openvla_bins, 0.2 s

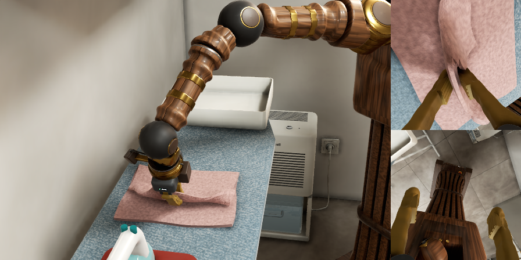R 404 -429 1532, 5 88 48, 84 -29 46, 100. L -43 144 1143, 13 60 79, 17 -80 58, 5. Camera 1566, -4 -88 -48

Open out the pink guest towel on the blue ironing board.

128 128 128 128 128 128 255 127 133 125 146 130 124 0
